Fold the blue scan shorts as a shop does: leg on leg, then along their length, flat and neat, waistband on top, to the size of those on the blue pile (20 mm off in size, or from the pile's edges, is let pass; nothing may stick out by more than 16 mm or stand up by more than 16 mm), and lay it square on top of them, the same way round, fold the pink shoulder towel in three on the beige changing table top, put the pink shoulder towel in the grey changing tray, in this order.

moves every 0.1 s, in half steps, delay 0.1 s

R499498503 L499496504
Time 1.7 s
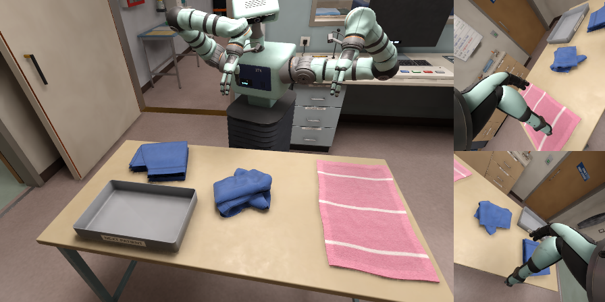C537 R502590472500600500452500412081t513490603i518589604m503590605e449538533 L587581442500600500548500588081t513510603i518411604m503410605e650583488

B501500505
B503501519
B505502536
B508503550
B509503559
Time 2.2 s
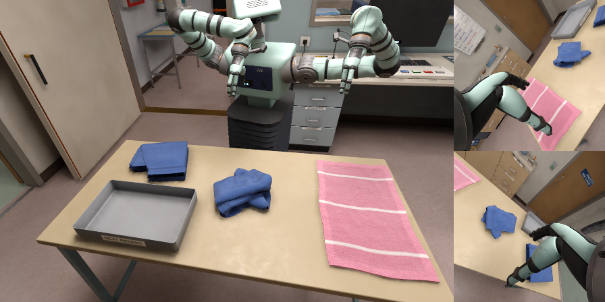C537 R509590467500600500459500409081t513490603i518589604m503590605e452538526 L597581444500600500541500591081t513510603i518411604m503410605e654583493

B510503563
R498496505 B509503559
B507503551
B505502537
B503501519
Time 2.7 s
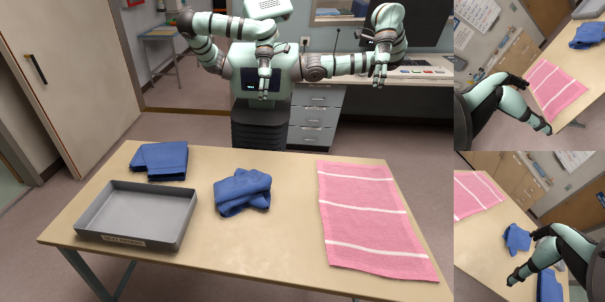C537 R532590457500600500479500402081t513490603i518589604m503590605e464538502 L623581453500600500521500598081t513510603i518411604m503410605e669583515

hold
hold
hold
hold
hold
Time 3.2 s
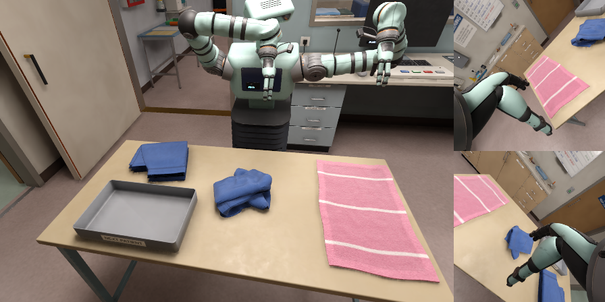C537 R534590457500600500481500402081t513490603i518589604m503590605e466538499 L625581455500600500519500598081t513510603i518411604m503410605e670583518

hold
R499500504501500497500
R504504511507500489500
R510510518514500480500e485518488
R519516523522500471500e480524486
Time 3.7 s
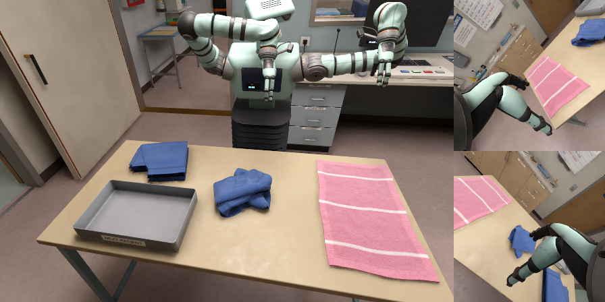C537 R536591458505600504481505402081t513490603i518589604m503590605e465539498 L625581455500600500519500598081t513510603i518411604m503410605e670583518

R526516533529500462500e473534482
R532512542536502451500e463544479
R534502550544508443500e453552480
R535486553554512435500e449564480
R534466554561516426500e442572484
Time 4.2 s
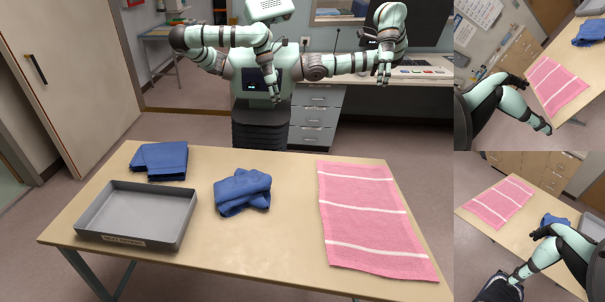C537 R546593470547581534488544411081t513490603i518589604m503590605e456549494 L625581455500600500519500598081t513510603i518411604m503410605e670583518

R525442547570524421500e433580491
R511418537579528416500e430588499
R489396517588534412500e431594507
R461382492598538411500e425594522
R429380465606540410500e428600531
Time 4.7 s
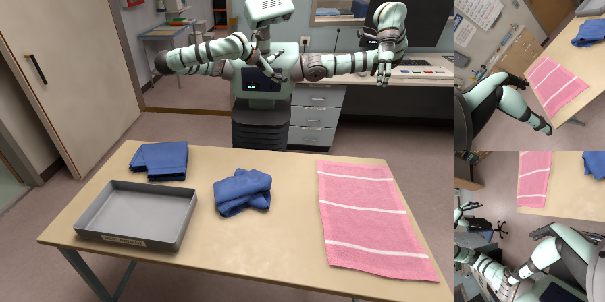C537 R550570478590491542526589463081t513490603i518589604m503590605e439570493 L625581455500600500519500598081t513510603i518411604m503410605e670583518

R397388441612542408500e429600546
R366410419617542411500e435594556
R341442407620540412500e436584571
R323484405622538411500
R317524411622536413500
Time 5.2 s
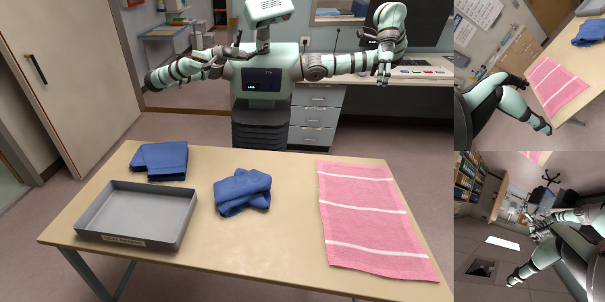C537 R515545455548426452588543522081t513490603i518589604m503590605e419593507 L625581455500600500519500598081t513510603i518411604m503410605e670583518

R318560426618538414500
R321580441610542415500e466542586
R320590459604546415500e478532576
R326596480597548420500e482520570
R337596506590550424500e486510564
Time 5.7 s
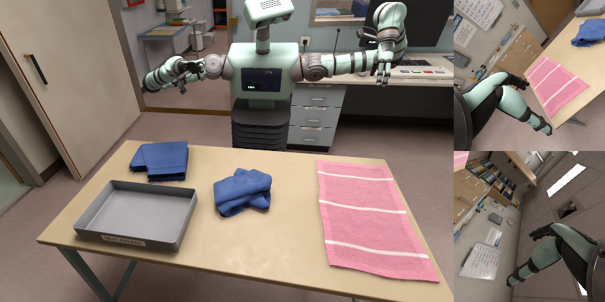C537 R463567436482505402587455482081t513490603i518589604m503590605e408604532 L625581455500600500519500598081t513510603i518411604m503410605e670583518

R358594530581550429500e490504556
R385586553575546436500e492496551
R410576569570542444500e494490549
R434562578564536452500e495484542
R452550582558532459500e496482537
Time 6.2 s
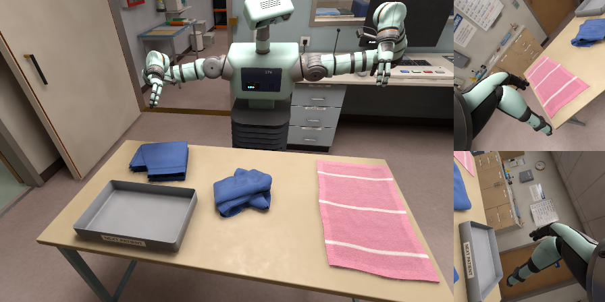C537 R430594449476580445535454418081t513490603i518589604m503590605e405604548 L625581455500600500519500598081t513510603i518411604m503410605e670583518

R466538579551526465500e497478535
R475526574545522472500e498478530
R484516569539518478500e500476523
R491510558532514483500e500482517
R493502547525510487500e500480513
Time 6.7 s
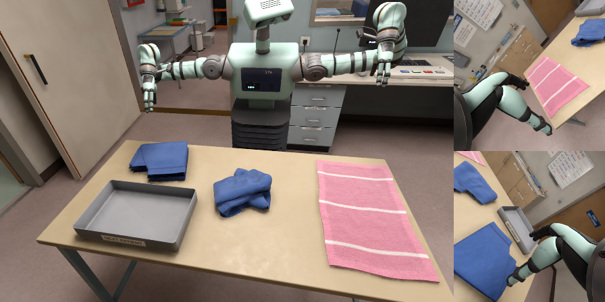C537 R423603470494599487506487401081t513490603i518589604m503590605e404601558 L625581455500600500519500598081t513510603i518411604m503410605e670583518

R496500537518506492500e500484513
R498498526513504495500e500488506
R499498515
hold
hold
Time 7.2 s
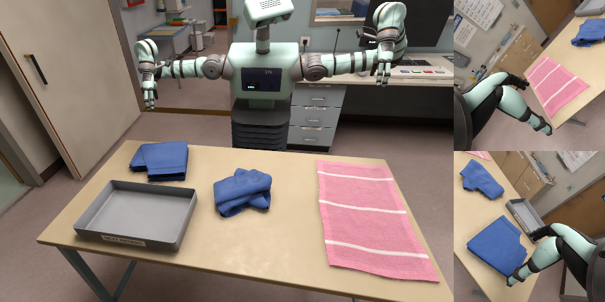C537 R422604477500600500502500400081t513490603i518589604m503590605e404598561 L625581455500600500519500598081t513510603i518411604m503410605e670583518

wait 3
R501494504
hold
hold
R508498499t500501500i500499500m500499500 L498498501t500499500i500501500m500501500
R518500496t500506501i500494501m500493500 L496500499500502500500t500494501i500506501m500507500
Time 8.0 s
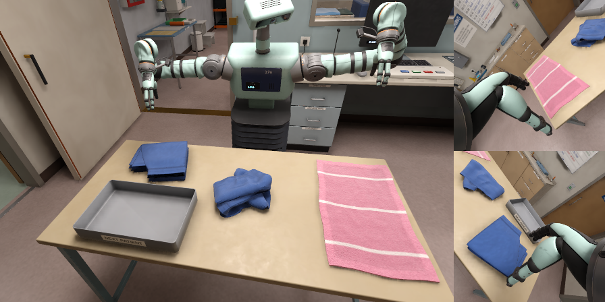C537 R422604477500600500502500400081t513490603i518589604m503590605e404598561 L625581455500600500519500598081t513510603i518411604m503410605e670583518

R531502491497502499500t500511501i500489501m500488500 L492504494500506500500t500489501i500511501m500512500
R546504486496504499500t500510501i500487501m500488500 L489506491500508500500t500485501i500514501m500512500
R563510480494506500500t500506500i500495500m500495500 L483510489500510500500t500487500i500512500m500512500
R576512476492506501500t500505500i500496500m500495500 L478514484500510500500t500495500i500502500m500502500
R577512473492504501500t500505500i500498500m500498500e505436479 L476516485498510501500t501481498i500512499m500508499
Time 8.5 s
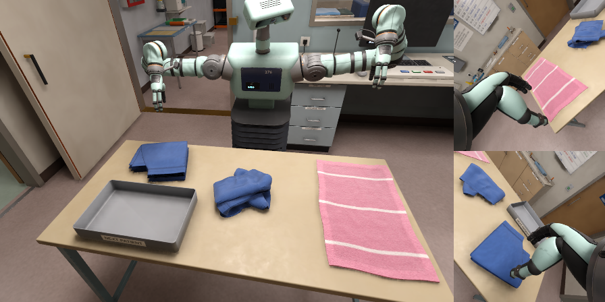C537 R433606473500600497499497400064t513501605i518576606m503577605e404593559 L622583452500600501525499597058t513496605i518426606m503424605e670582517

R572512475493504498500t501520500i500488500m500492500e509436471 L478516486498512501500t500497500i500503500m500504500
R568514476493506498500t500505500i500498500m500498500e504476450 L476518487500512500500t500486499i500508500m500506500
R575518472491508499500t500497500i500502500e496536410 L471522485501512502500t499506500i500497500m500501500
R589524463491506499500m500502500 L464526483499514503500
R596526458489506500500 L464528481498514501500i500497500m500499500
